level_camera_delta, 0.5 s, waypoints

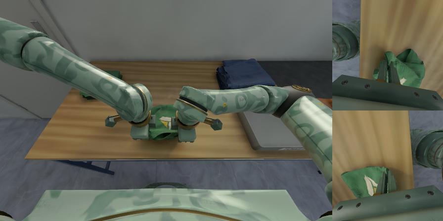R 60 411 179, -1 100 9, 0 9 -100, 5. L -77 412 187, 1 100 9, 3 -9 100, 6. Base. Head 0 55. Camera 472, 0 82 57, 100 0 0

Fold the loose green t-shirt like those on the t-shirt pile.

R500437537502500499495 L499436536502500500494 B500500500
